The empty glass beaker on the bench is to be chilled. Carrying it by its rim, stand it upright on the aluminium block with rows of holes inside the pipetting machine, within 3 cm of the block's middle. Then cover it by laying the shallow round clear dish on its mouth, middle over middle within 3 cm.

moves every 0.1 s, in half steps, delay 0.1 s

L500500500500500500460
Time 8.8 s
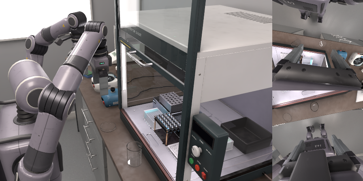C527 R469604463500600501538501407094e449584403 L444605512500600500462500593094e387585539

L503512497500496500460
L510530492499490503460
L519552487498484505500e521512518
L526570483496476508500
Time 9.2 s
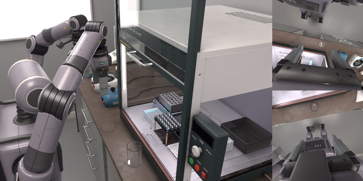C527 R469604463500600501538501407094e449584403 L445609511499600499458500591094e388585540

L530580477492470513500
L531584472486464520500
L532578470481462524460e541514503
L530566470477462525477
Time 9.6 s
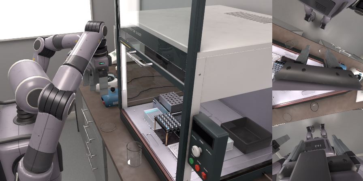C527 R469604463500600501538501407094e449584403 L451627506488599490437500578042e395588543

L526550472473464524500
L525538474471466525500
L525534474468466524500
L528536471467466520500
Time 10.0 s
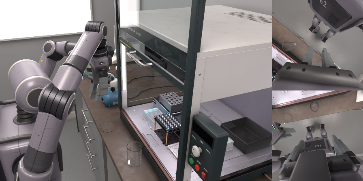C527 R469604463500600501538501407094e449584403 L457637500475591466419500558031e404593545

L534538469466466518500
L538540470465464516500e526546539
L544544468466462512500
L549546464467460509500
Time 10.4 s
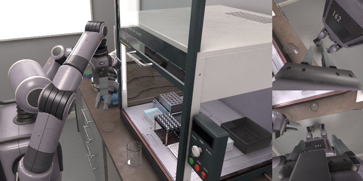C527 R469604463500600501538501407094e449584403 L465646493477575438406500535031e411602552

L553550463468458507500
L555552464470458504500
L557554469472456499500
L560554471473454497500e510538522
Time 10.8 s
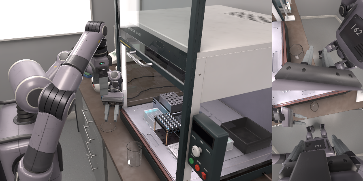C527 R469604463500600501538501407094e449584403 L477657485496557418400499505031e414611559

L555550475478456497500e510536518
L548544479484462497500
L539536484488468496500
L528526490492474494500
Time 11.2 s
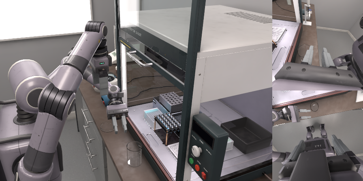C527 R469604463500600501538501407094e449584403 L488667480523544413403499474031e417620563

L517516494497484497500
L508506497499494498500
hold
hold
